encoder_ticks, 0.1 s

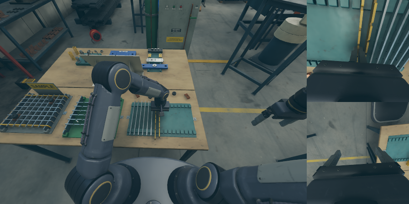R joints 21 -1 -19 98 -17 71 -36, 294 -489 259, 0 0 -100, 0 100 0, 110. L joints -28 59 -1 90 -25 43 47, 463 -28 28, 0 -1 -100, 0 100 -1, 5. Torso joints 521. Base. Camera 46 0 723, 60 2 -80, 3 -100 0
2290,2035,1837,3164,1859,2851,1639,110,1732,2721,2039,3067,1767,2542,2585,5,521,0,0,2048

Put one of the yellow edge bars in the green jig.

2290,2035,1837,3165,1859,2851,1639,110,1728,2702,2043,3070,1772,2559,2582,0,522,0,0,2048
